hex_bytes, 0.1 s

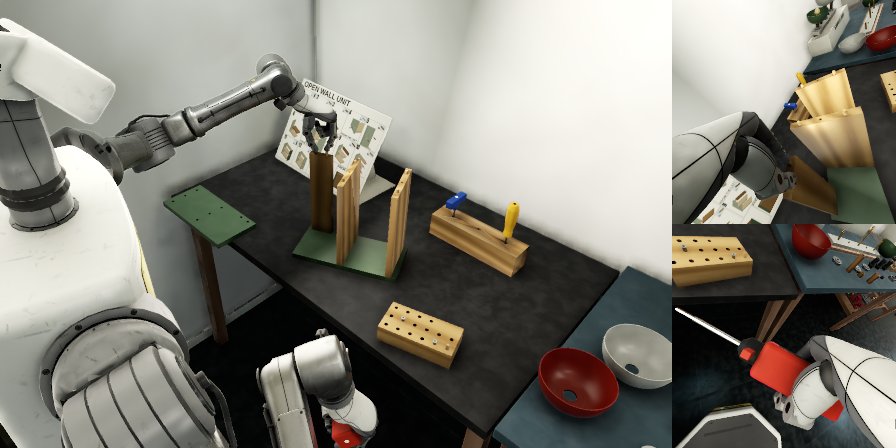R 6 909 540, -38 92 7, 92 39 -7, 0, tips 17 40 129, 23 57 131, 6 49 130, -11 55 130. L -36 684 1216, 1 100 0, -99 1 -16, 5, tips 16 -35 134, 17 -65 135, 7 -47 80, -11 -44 71. Base. Camera 1736, 0 61 79, 100 0 0

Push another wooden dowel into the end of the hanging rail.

800800800800800800FFF80080080080080080080080080080080080080480081A800800800F23800800800800800800800800800800800800800800800
